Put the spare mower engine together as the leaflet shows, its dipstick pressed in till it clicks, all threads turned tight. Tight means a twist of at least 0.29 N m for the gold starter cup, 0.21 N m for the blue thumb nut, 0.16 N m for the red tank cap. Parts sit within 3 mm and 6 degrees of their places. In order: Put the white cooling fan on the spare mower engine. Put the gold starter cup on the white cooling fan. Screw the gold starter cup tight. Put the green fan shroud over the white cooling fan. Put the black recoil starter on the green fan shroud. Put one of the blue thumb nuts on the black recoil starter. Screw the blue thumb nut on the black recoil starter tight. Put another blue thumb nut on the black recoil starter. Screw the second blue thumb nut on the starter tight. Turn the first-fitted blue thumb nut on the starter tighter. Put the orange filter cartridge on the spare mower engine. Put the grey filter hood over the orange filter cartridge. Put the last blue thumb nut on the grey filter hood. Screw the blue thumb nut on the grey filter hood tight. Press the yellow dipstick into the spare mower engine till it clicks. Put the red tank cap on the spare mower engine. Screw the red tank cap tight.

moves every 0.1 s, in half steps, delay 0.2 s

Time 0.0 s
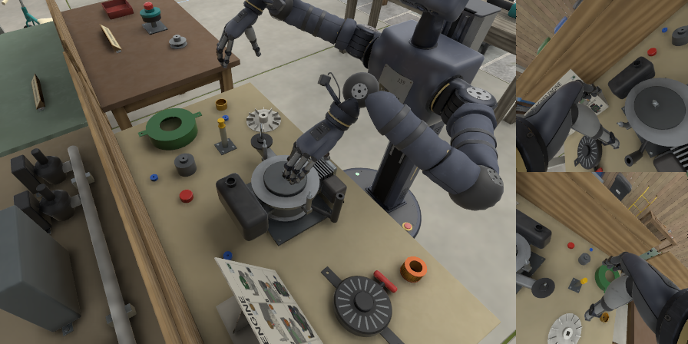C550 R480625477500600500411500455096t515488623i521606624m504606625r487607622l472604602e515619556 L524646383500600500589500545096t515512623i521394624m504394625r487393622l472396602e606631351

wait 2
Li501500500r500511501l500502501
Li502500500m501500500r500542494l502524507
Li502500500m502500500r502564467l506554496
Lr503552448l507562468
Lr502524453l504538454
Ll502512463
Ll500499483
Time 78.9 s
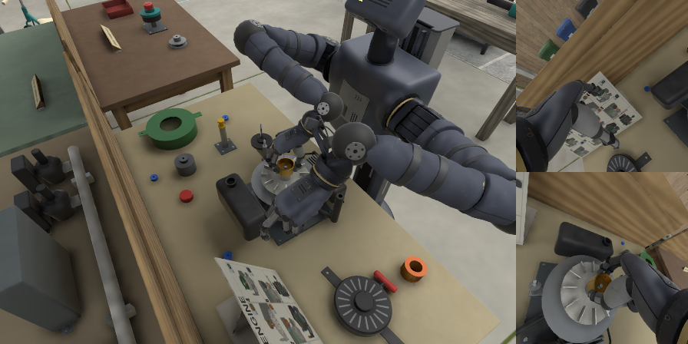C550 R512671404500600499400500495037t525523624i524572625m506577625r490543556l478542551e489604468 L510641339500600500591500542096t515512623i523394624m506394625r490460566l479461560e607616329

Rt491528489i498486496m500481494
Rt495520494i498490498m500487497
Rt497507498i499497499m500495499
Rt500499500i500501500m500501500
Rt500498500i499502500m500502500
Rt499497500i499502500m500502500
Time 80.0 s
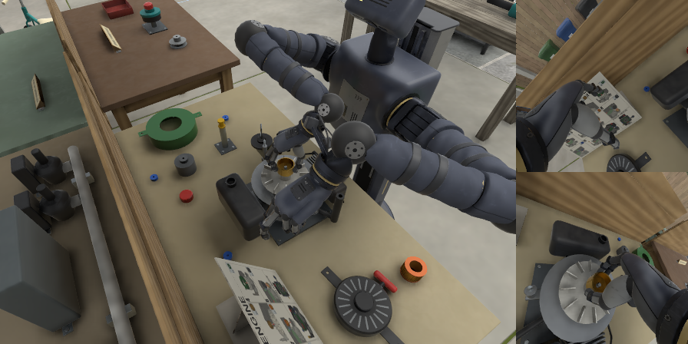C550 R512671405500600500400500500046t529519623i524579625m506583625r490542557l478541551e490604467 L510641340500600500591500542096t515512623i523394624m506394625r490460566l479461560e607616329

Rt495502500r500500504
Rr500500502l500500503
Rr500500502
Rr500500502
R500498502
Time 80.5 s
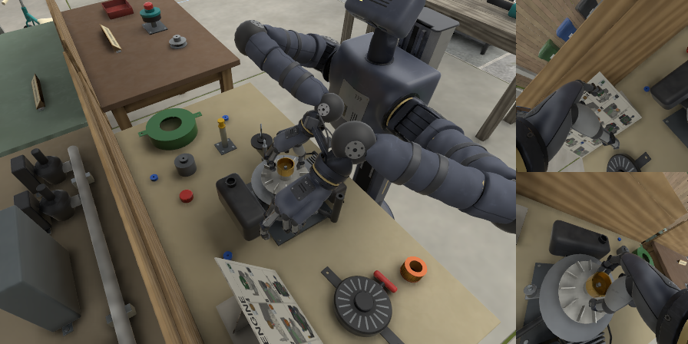C550 R512671406500600500400500499059t515509624i524584625m506584625r490541564l478539559e489604467 L510641340500600500591500542096t515512623i523394624m506394625r490460566l479461560e607616329

Rr500499501
hold
hold
R502500500502484500500
R502498500502464500500
R500498500500444500500
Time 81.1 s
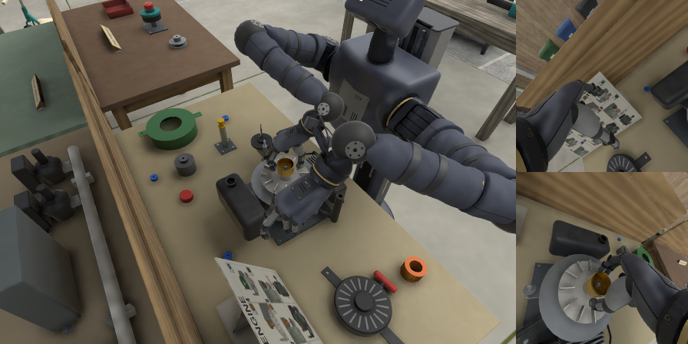C550 R512671406500600500400500497059t515510624i524584625m506584625r490540566l479539560e489604467 L510641340500600500591500542096t515512623i523394624m506394625r490460566l479461560e607616329

R498500502500432500500t500504500i500496500m500496500
R500502502500440500500t500512500i500488500m500488500
R500502502498456500500t500512500i500488500m500488500e480506539
R500502500498478500500t500504500i500499500m500499500
R502502500500494500500t500518497i499494499m500494498r500500498l500500498
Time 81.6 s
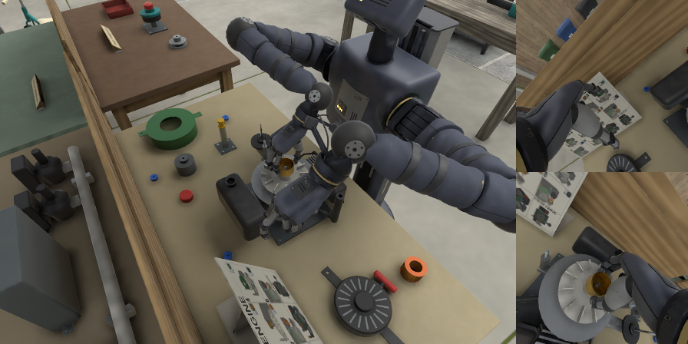C550 R512671406500600500415500448047t515515625i524577626m506578626r490540566l479539560e483606478 L510640340500600500591500542096t515512623i523394624m506394625r490460566l479461560e607616329

Rt500532491i499487497m500488495r500500497l501500497
Rt501538488i498482496m500482494
Rt501536488i498482496r500500497l501501497
R500500500500504500500t501538487i498478495m500479493r500500497
R500500500500526500500l501500498
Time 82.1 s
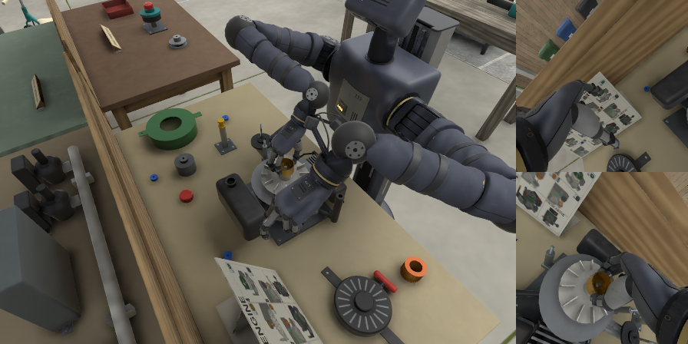C550 R512671406500600500418500443044t517518624i523577625m506577625r490540563l479539557e481606480 L510641340500600500591500542096t515512623i523394624m506394625r490460566l479461560e607615329

R500500500500546500500r500500497l500500498
R500500500500536500500
Rt508539487i497481495r500501497l500500498
Rt512539487l500501498
hold
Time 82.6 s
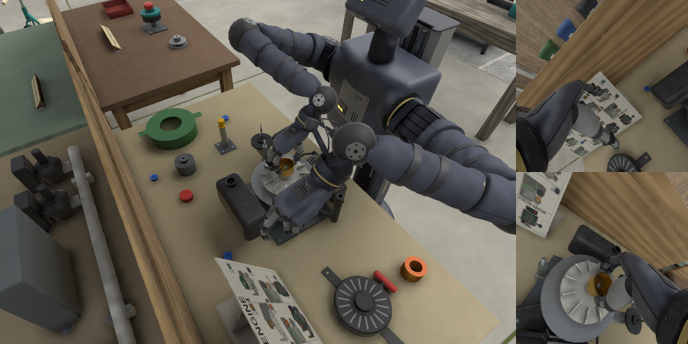C550 R513672405500600500407500463043t508518624i525574625m507578625r490540559l479540553e484606474 L510641339500600500591500542096t515512623i523394624m506394625r490460566l479461560e607615329

R499500506502506500500t513539487m498478493r499501499
R499500506502530500500
R499500506500550500500t514539487r500501499l500501499
R499500508500538500500
Rt517539486r500501499
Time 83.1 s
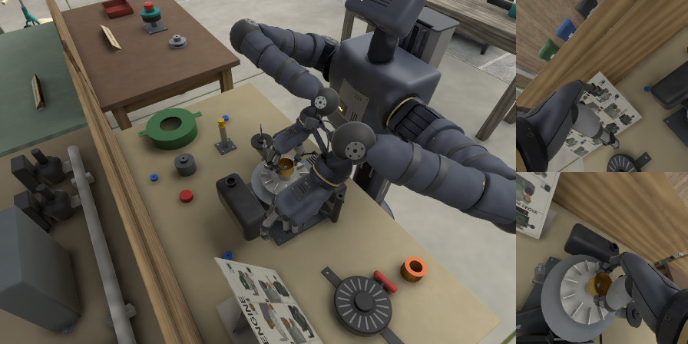C550 R513672405500600500403500476042t509519624i526574625m507578625r490541557l478541552e486605472 L510641339500600500591500542096t515512623i523394624m506394625r490460566l479461560e607615329

R499500506
Rt519539486i495481495r499501499
Rt515530492i496486497m499482495r500501500
Rt505510499i498495499m500494499r501500500
Rt499499500i500501500m500501500r500499500
Rt499498500i500502500m500502500
Rt500497500i500503500m500503500
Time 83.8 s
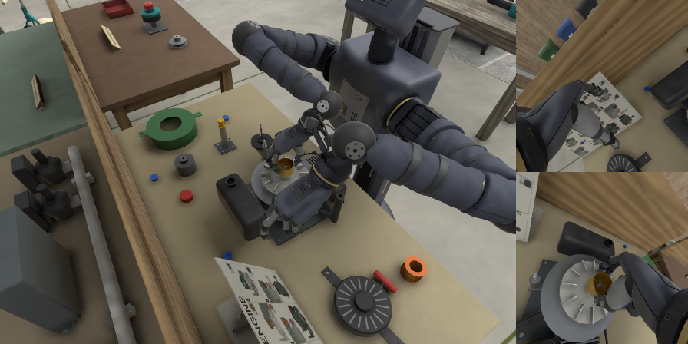C550 R513672405500600500401500485043t508519624i527575625m506578625r490543556l478542551e487605469 L510641339500600500591500542096t515512623i523394624m506394625r490460566l479461560e607615329

Rt500496500i500503500m500504500
R500498500t504491500i498508500m500507500r500499502l500499504
Rt505494500i497507500m500503500r500499506l500499503
Rt506497500i497503500m500499500r500499505l501498506
Rm500498500l500499503
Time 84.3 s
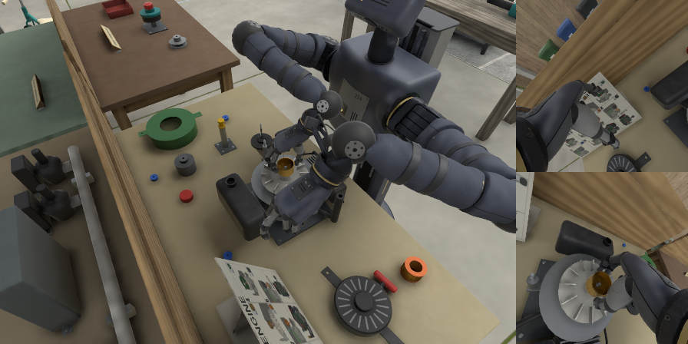C550 R512671406500600500401500487054t508513624i527581625m506584626r490541556l478541552e487605469 L510641340500600500591500542096t515512623i523394624m506394625r490460566l479461560e607615329

Rr500501504l500500503
Rt501501500l500500502
hold
Rr500500502l501500501
Rl501500501
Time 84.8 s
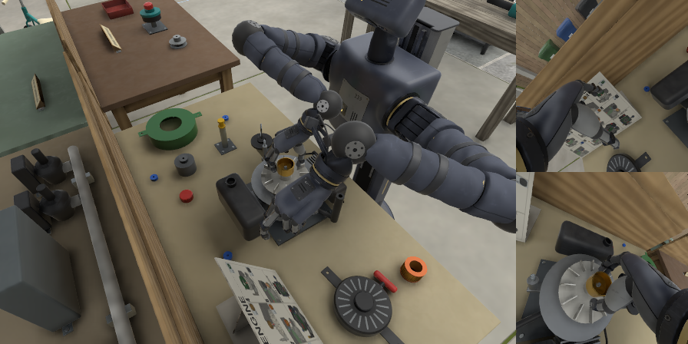C550 R512671406500600500401500488059t514510624i524584625m506584626r490541564l478540557e487605469 L510641340500600500591500542096t515512623i523394624m506394625r490460566l479461560e607615329

Rr500499501
hold
Rl500499501
hold
R500492500
R500456500e508474513
R500426502e521448523
R502442502e521452520
R502474500e517470511
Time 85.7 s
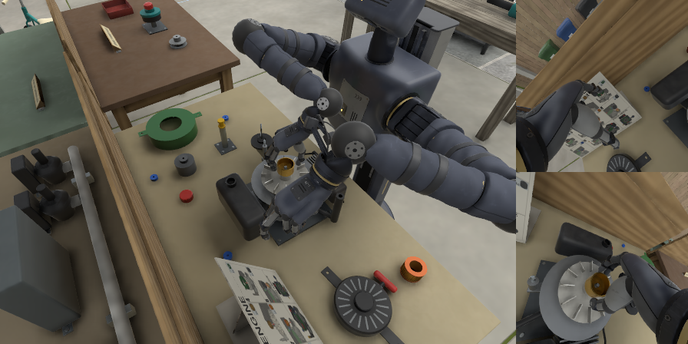C550 R512667405500600500401500487058t514510624i524584625m506584626r490540566l479539560e488603470 L510641340500600500591500542096t515512623i523394624m506394625r490460566l479461560e607615329

hold
R498498500
hold
hold
B500500501
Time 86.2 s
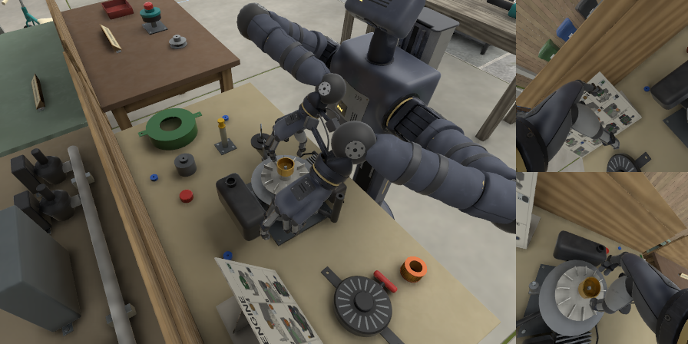C550 R512659406500600500401500487058t514510624i524584625m506584626r490540566l479539560e492596473 L510641340500600500591500542096t515512623i523394624m506394625r490460566l479461560e607616329

B502500509
B505500523
B509500540
L503502496 B511501553
R503500496 B513501562
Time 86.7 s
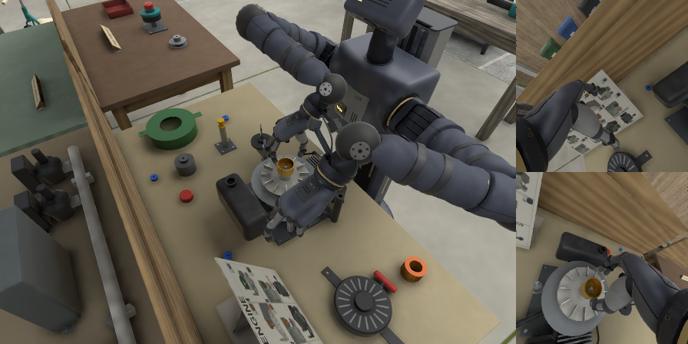C550 R513659403500600500401500484058t514510624i524584625m506584626r490540566l479539560e491596470 L513640337500600500589500545096t515512623i523394624m506394625r490460566l479461560e610616329

L504500499 B514501566
L502498500 B515501566
R500500500 B514501562
B512501554
B509500541
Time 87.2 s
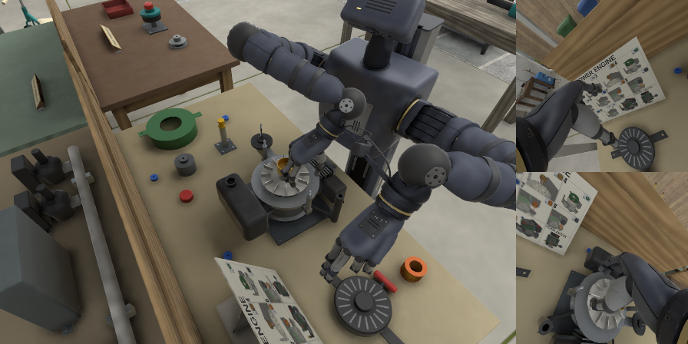C550 R525659382500600500408500462058t514510624i524584625m506584626r490540566l479539560e486596442 L540641318500600500576500565096t515512623i523394624m506394625r490460566l479461560e636616333

B505500526
R497500504 L497498504 B502500511
R495500505 L495498503
hold
hold
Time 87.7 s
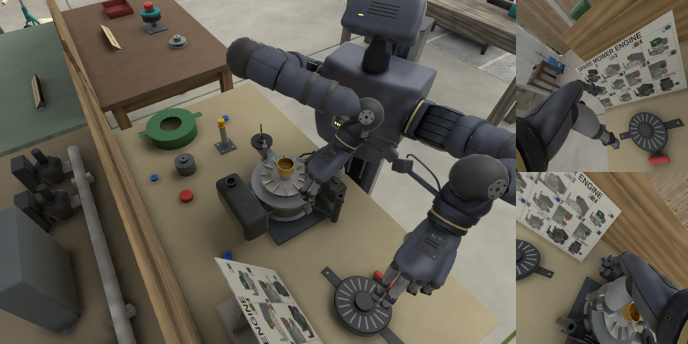C550 R533659371500600500414500449058t514510624i524584625m506584626r490540566l479539560e487596425 L557641309500600500567500574096t515512623i523394624m506394625r490460566l479461560e650616338

hold
hold
R500498500
hold
hold
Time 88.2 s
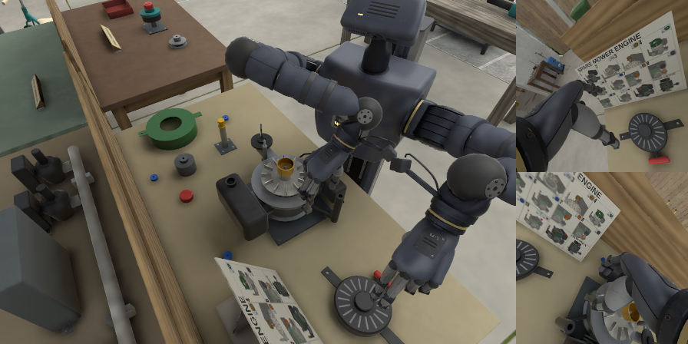C550 R532659372500600500414500450058t514510624i524584625m506584626r490540566l479539560e487596426 L556641310500600500567500574096t515512623i523394624m506394625r490460566l479461560e649616338

hold
R481500519500504498500t501492500i500508500m500508499
R458500538500506498500
R437500555500508498500m500507500
R425500567503512496500t500497500
R424500571503512496500
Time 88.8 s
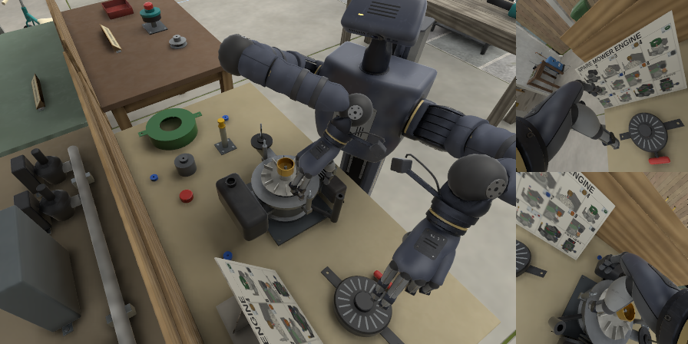C550 R526659377501600500412501452072t515504624i524591625m506591625r490540566l479539560e482596429 L556641310500600500567500574096t515512623i523394624m506394625r490460566l479461560e649616338

R424500569503512496500e440506586
R422500569503514496500e445508591
R422498569503512496500
R422500569503512496500
R422500571501512496500
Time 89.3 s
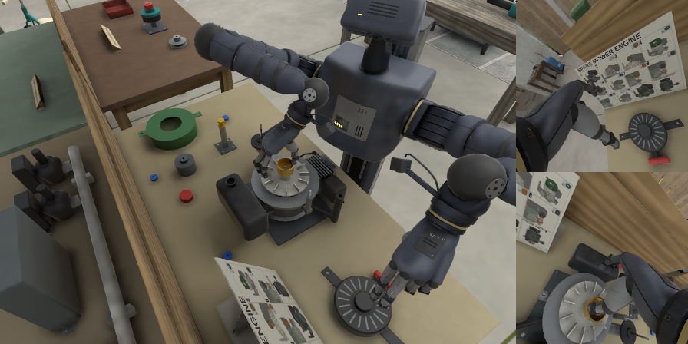C550 R504659396505600501407505463075t515502624i524592625m506592625r490540566l479539560e464598451 L556640310500600500567500574096t515512623i523394624m506394625r490460566l479461560e649616338

R424500569501512496500
R424500569502512498500
R422500569502514498500e487538609
R422500569503514496500
R424500569503512496500
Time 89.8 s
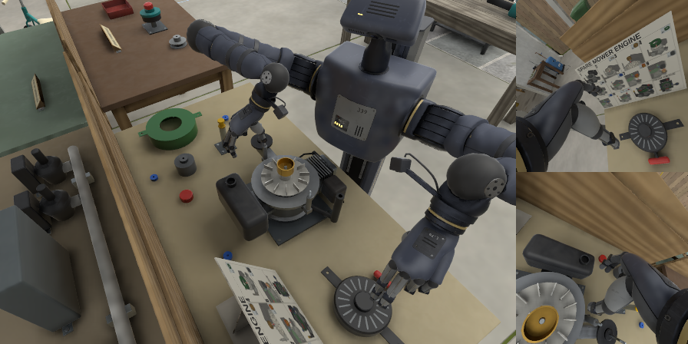C550 R483659415509600501404509474075t515502624i524592625m506592625r490540566l479539560e452608481 L556641310500600500567500574096t515512623i523394624m506394625r490460566l479461560e649616338

R422500569503512496500
R422504569503512496500
R424508569500512498500
R427514567500512498500
R425518567500512498500
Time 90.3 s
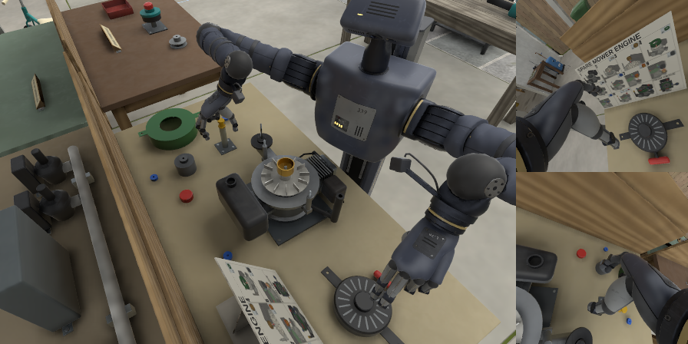C550 R461660434514599501402514486075t515502624i524592625m506592625r490540566l479539560e453623510 L556640310500600500567500574096t515512623i523394624m506394625r490460566l479461560e649616338

R425522567501512496500
R427526565501512496500
R427528565500512498500
R427528565500514498500
R427530567500514498500
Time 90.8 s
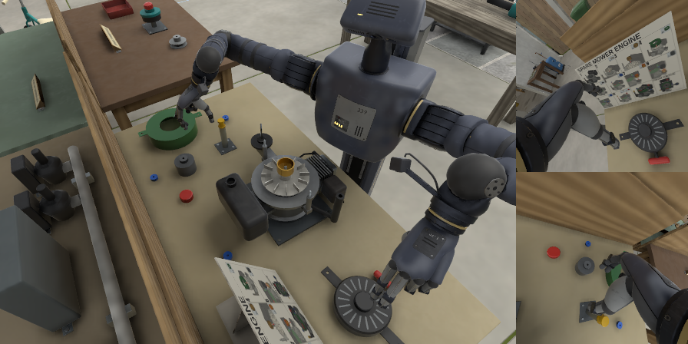C550 R440666452518598499402518497075t515502624i524592625m506592625r490540566l479539560e461638529 L556640310500600500567500574096t515512623i523394624m506394625r490460566l479461560e649616338

R427530567500512498500e526528526
R427528565500512498500e521524520
R427528565501512496500e516518515
R425530565499512496500e513514510
R425530565498512498500
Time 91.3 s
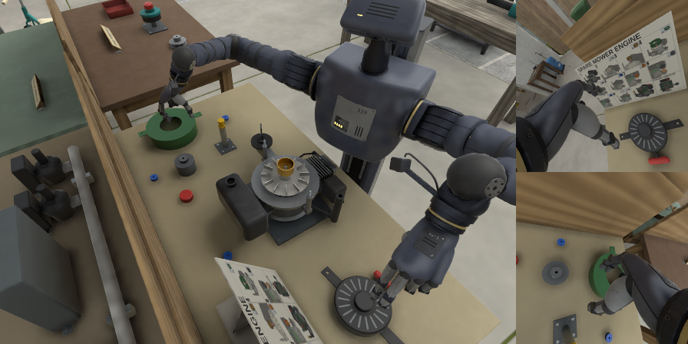C550 R419674471521598497403521509075t515502624i524592625m506592625r490540566l479539560e469647538 L556640310500600500567500574096t515512623i523394624m506394625r490460566l479461560e649616338

R427528565500512498500
R427530567500512498500
R427528565500514498500
R427528563500514498500
R430530562500512498500
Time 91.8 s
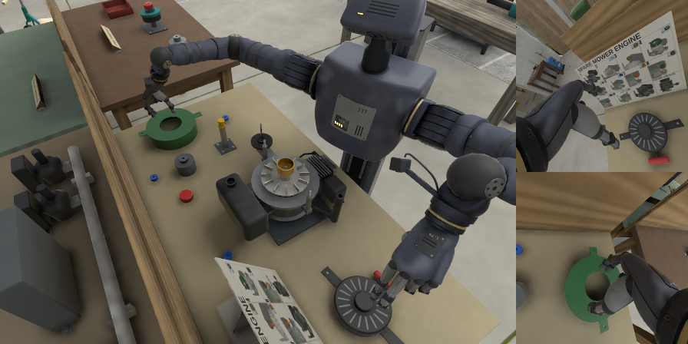C550 R398683489525597494405525520075t515502624i524592625m506592625r490540566l479539560e470648539 L556641310500600500567500574096t515512623i523394624m506394625r490460566l479461560e649615338

R437532555500510498500
R456536536500506500500
R477538517500504500500
R491526505
R498516500
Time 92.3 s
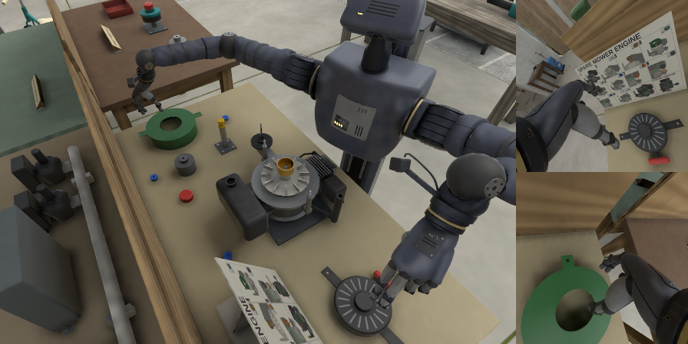C550 R382692503527596492408528529075t515502624i524592625m506592625r490540566l479539560e466644535 L556640310500600500567500574096t515512623i523394624m506394625r490460566l479461560e649615338

hold
hold
hold
R500520498
R500538498
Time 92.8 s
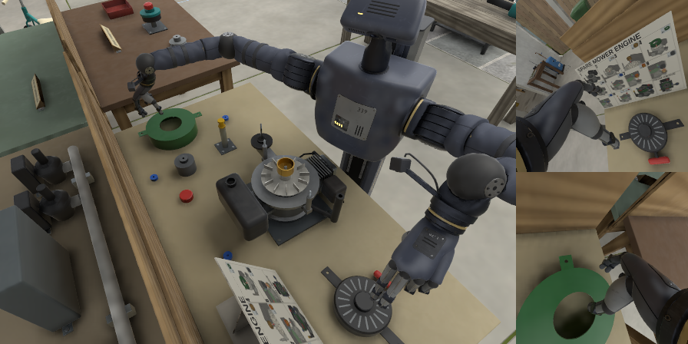C550 R382695503527596491409528530075t515502624i524592625m506592625r490540566l479539560e465644534 L556640310500600500567500574096t515512623i523394624m506394625r490460566l479461560e649615338

R500540498
R500534498
R500530498500500502500
R500526500
R500518500
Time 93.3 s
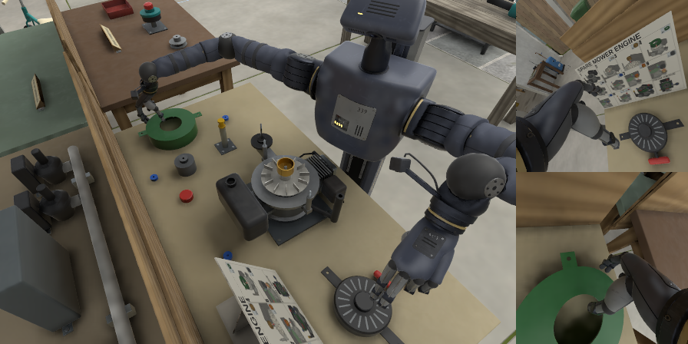C550 R382704503526596491409528530075t515502624i524592625m506592625r490540566l479539560e465644534 L556640310500600500567500574096t515512623i523394624m506394625r490460566l479461560e649615338

R500510500
hold
hold
Rt500506500i500495500m500496500
Rt500514500i500487500m500488500
Rt500514500i500487500m500488500
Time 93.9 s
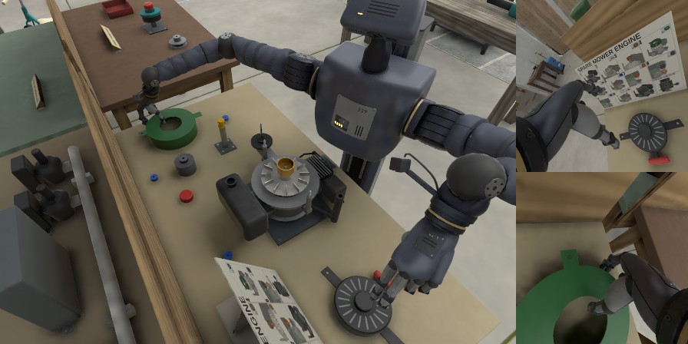C550 R382708503526596491408527530075t515502624i524592625m506592625r490540566l479539560e465644534 L556640310500600500567500574096t515512623i523394624m506394625r490460566l479461560e649615338

Rt500512500i500488500m500488500
Rt500498500i500501500m500491500
Rt501507500i499497500m500497499r500500499l500501499
Rt501517498i499494499m500495498r500500497l501500497
Rt502525496i499489499m500493497
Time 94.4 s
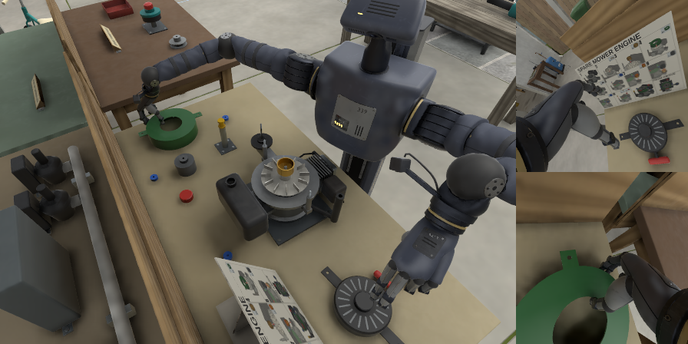C550 R382708503526596491408527530054t515512624i524580625m506580626r490540566l479539560e465644534 L556640310500600500567500574096t515512623i523394624m506394625r490460566l479461560e649615338

R500496500t501522497i499490499m500491498r500500497l501501497
R500482500t501522496i499487498m500488497r500500497l501500497
R500464500
R502456500r500500497l500500498
R502454500r500500497l500500498
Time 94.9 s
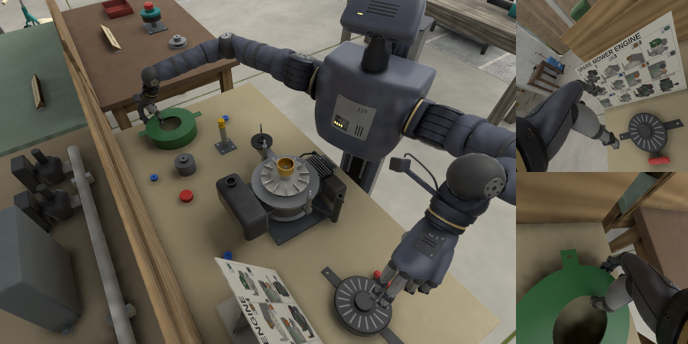C550 R382707503525596492408527530051t515515624i524581625m506581625r490540562l479540556e465644534 L556640310500600500567500574096t515512623i523394624m506394625r490460566l479461560e649615338

R500454500
R500458500m499489498r500501498l500501498
R500470500
R500484498
R500492498r499501499l500501499
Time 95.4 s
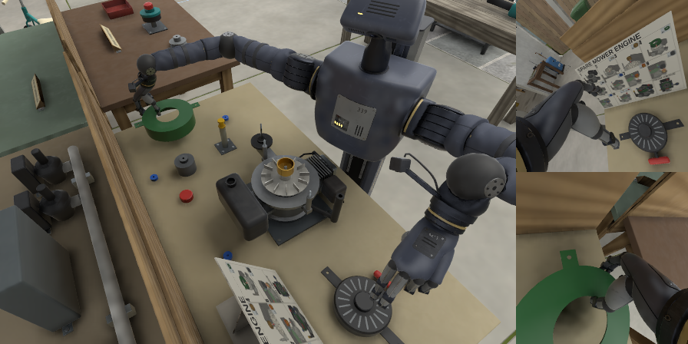C550 R382695503525596491408527530051t515515624i524580625m507581625r490540558l479540553e466643534 L556640310500600500567500574096t515512623i523394624m506394625r490460566l479461560e649615338

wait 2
R502498500500500498500r500501499l500501499
hold
R502496498500498498500e500506498
R514480486498492498500e506510503
R531460470498486498500e509508507
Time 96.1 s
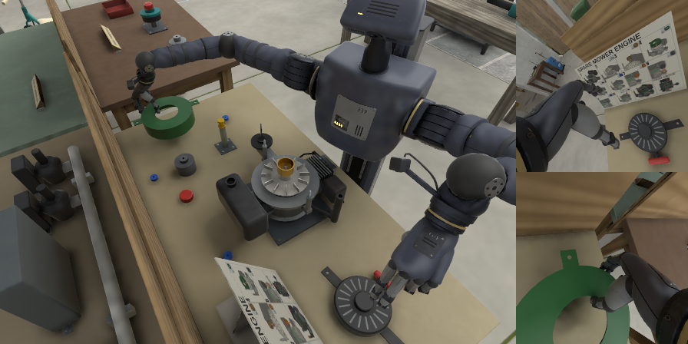C550 R382693503526596492408527530051t515515624i524580625m506581625r490542556l478542551e465643534 L556640310500600500567500574096t515512623i523394624m506394625r490460566l479461560e649615338

R545442456500480500500e514508512
R555432448500476500500
R557426444498474498500
R557426444498474498500
R557428444500474498500
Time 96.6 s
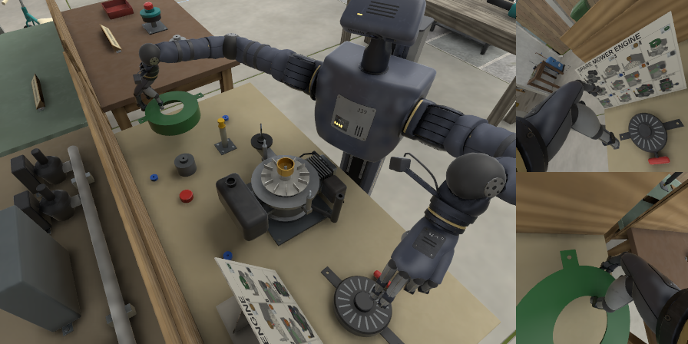C550 R391681494526596495405526516051t515515624i524580625m506581625r490542556l478542551e468646537 L556640310500600500567500574096t515512623i523394624m506394625r490460566l479461560e649616338

R559426445500472498500
R560426443498472498500
R560430443498474498500
R560436441500474498500
R562444439500474498500
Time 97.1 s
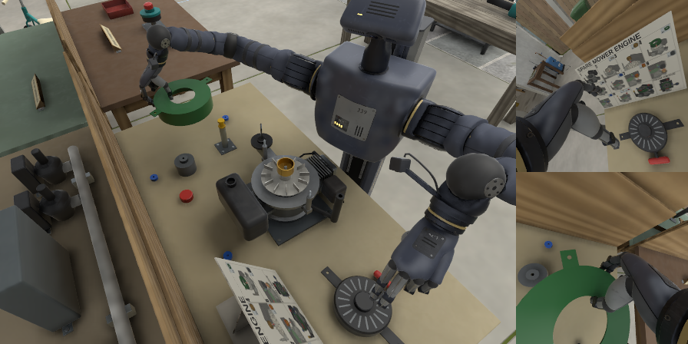C550 R407661480526597502404526491051t515515624i524580625m506581625r490542556l478542551e466644535 L556640310500600500567500574096t515512623i523394624m506394625r490460566l479461560e649616338

R565456435499472496500
R569466434499472496500
R574480431500474498500
R574490427498474498500
R576496427498474498500e488472476
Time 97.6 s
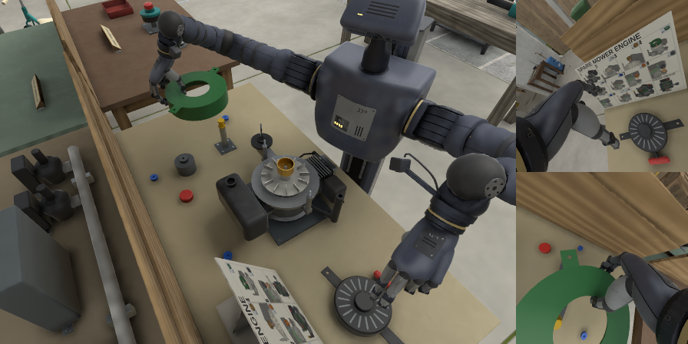C550 R426648463525596508410527466051t515515624i524580625m506581625r490542556l478542551e462638530 L556640310500600500567500574096t515512623i523394624m506394625r490460566l479461560e649616338

R578498427500474498500
R579498425498474498500
R577500425498474498500
R577498425498474498500
R577498425500474498500e482454445
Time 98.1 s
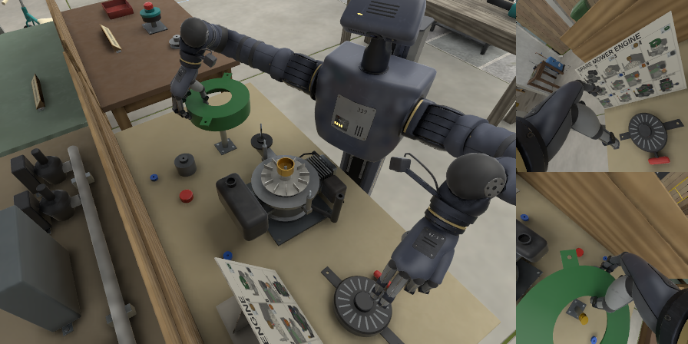C550 R447647443522596514421526445051t515515624i524580625m506581625r490542556l478542551e457630522 L556640310500600500567500574096t515512623i523394624m506394625r490460566l479461560e649616338

R579498425500474498500e485450441
R579498425498474498500
R579498425498474498500
R576498427498474498500
R576498427500474498500e499456417
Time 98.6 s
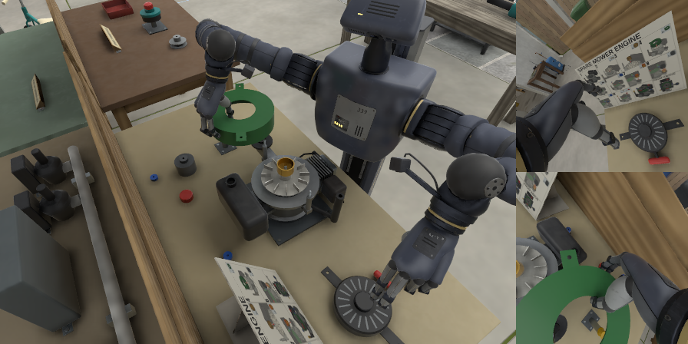C550 R469647423518596519438526426051t515515624i524580625m506581625r490542556l478542551e453618506 L556640310500600500567500574096t515512623i523394624m506394625r490460566l479461560e649616338

R579498425500474500500
R579502425498474500500
R576510427498474498500
R573520433500476498500e514480411
R566530438500476498500e515488417
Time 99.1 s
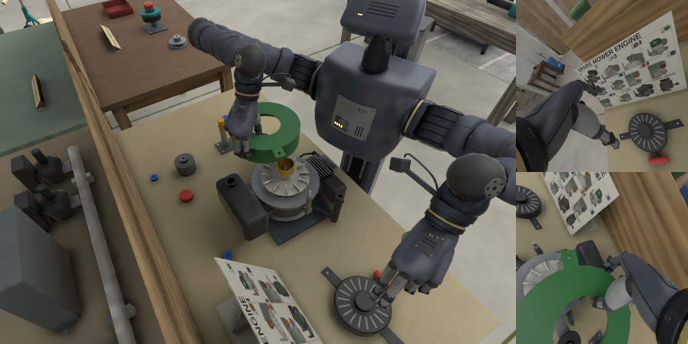C550 R491647403513597523458526413051t515515624i524580625m506581625r490542556l478542551e453607481 L556641310500600500567500574096t515512623i523394624m506394625r490460566l479461560e649616338

R552540451498482498500
R534548467498488500500
R514554486
R502556498
R498548502500500498500
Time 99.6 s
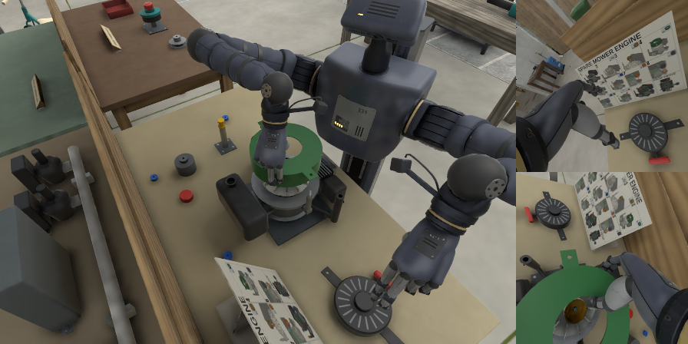C550 R507657388508597524476526406051t515515624i524580625m506581625r490542556l478542551e456606461 L556641310500600500567500574096t515512623i523394624m506394625r490460566l479461560e649616338

R498536500
R500522500
R500508500
hold
hold
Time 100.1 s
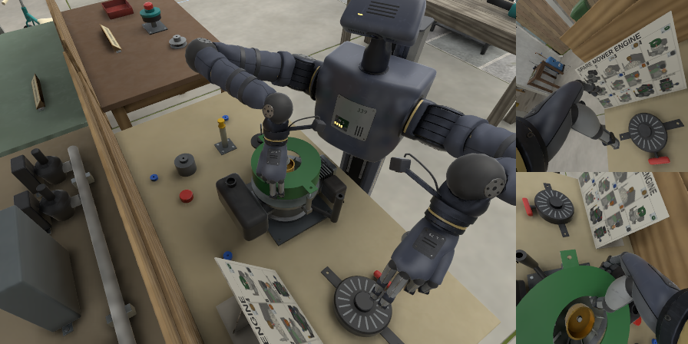C550 R508669387509597524477526406051t515515624i524580625m506581625r490542556l478542551e454612459 L556641310500600500567500574096t515512623i523394624m506394625r490460566l479461560e649616338

R500498500502500500500
hold
R502504502
R501512504502500502500e503496496
R500520502e503498494
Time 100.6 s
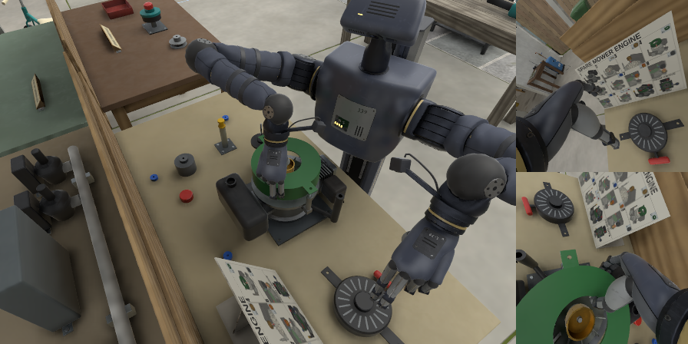C550 R508669387509597524477526406051t515515624i524580625m506581625r490542556l478542551e454612459 L556641310500600500567500574096t515512623i523394624m506394625r490460566l479461560e649616338

R500528500
R500528502502500500500
R500522502
R500514500
R500512500
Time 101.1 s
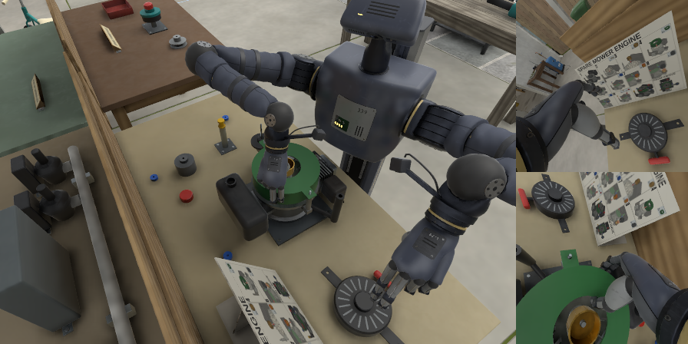C550 R508676388507597525477526406051t515515624i524580625m506581625r490542556l478542551e454613458 L556641310500600500567500574096t515512623i523394624m506394625r490460566l479461560e649616338

R502510500
hold
hold
hold
Rt501511499i499494500m500495500
R498500500t500501500i500500501m500500501
